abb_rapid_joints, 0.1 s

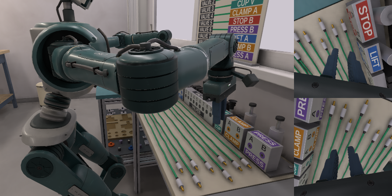R joints 92 65 -86 106 -92 90 -82, 459 -314 936, 11 1 -99, -83 -55 -10, 20. L joints 92 55 -85 99 88 -91 100, 496 277 942, 11 -1 -99, 83 -55 10, 20. Torso joints 333. Base. Camera 140 -765 1184, 20 92 -34, 98 -22 0
T_ROB_R: MoveAbsJ [91.7,64.5,-85.8,106.3,-91.6,90.4,-81.8], vmax, fine, tool0;
T_ROB_R: g_MoveTo 20.0;
T_ROB_L: MoveAbsJ [91.7,54.8,-84.9,98.7,87.9,-91.4,100.3], vmax, fine, tool0;
T_ROB_L: g_MoveTo 19.8;
Set_torso [332.7];
Set_base [0.0,0.0,0.0];

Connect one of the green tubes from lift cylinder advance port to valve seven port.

T_ROB_R: MoveAbsJ [89.2,65.2,-86.5,103.2,-94.3,87.0,-76.5], vmax, fine, tool0;
T_ROB_L: MoveAbsJ [89.1,56.4,-85.5,99.0,85.1,-88.5,107.7], vmax, fine, tool0;
